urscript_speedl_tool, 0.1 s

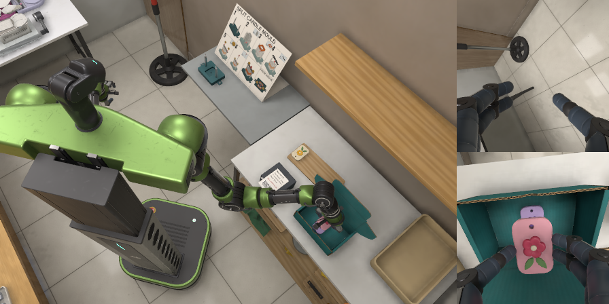R 415 1355 364, 13 98 11, -60 -1 80, 47, tips 0 -31 145, 12 33 147, -12 33 147. L -607 1465 1073, 7 80 60, -9 60 -79, 53, tips 0 36 145, 12 -34 147, -12 -34 147. Base. Camera 2271, 1 90 44, 100 -1 0

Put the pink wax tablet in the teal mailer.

speedl(in_tool([-0.001, 0.005, -0.001, 0.04, -0.01, -0.02]), a=5) # right
rq_move(191) # right
set_thumb([0.000, 0.000, 0.000]) # right
set_index([0.000, 0.000, 0.000]) # right
set_middle([0.000, 0.000, 0.000]) # right
speedl(in_tool([0.000, 0.000, 0.000, 0.00, 0.00, 0.00]), a=5) # left
rq_move(148) # left
set_thumb([0.000, 0.000, 0.000]) # left
set_index([0.000, 0.000, 0.000]) # left
set_middle([0.000, 0.000, 0.000]) # left
set_base([0.000, 0.000, 0.00])
